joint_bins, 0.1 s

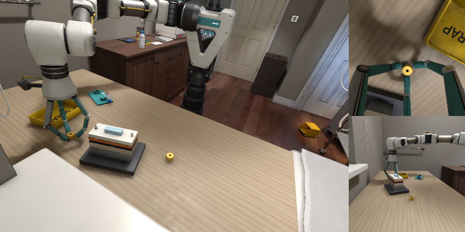R joints 100 35 -103 76 94 -79 -141, 728 -251 799, 1 0 -100, -100 -2 -1, 30, tips 0 -21 199, 19 11 200, -19 11 199. Torso joints 256. Base. Camera 1042 172 1214, -80 -22 -55, -35 93 14

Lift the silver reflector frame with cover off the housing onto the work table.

129 128 128 128 128 127 128 46 128 128 128 128 128 128 128 128 128 128 128 128 128
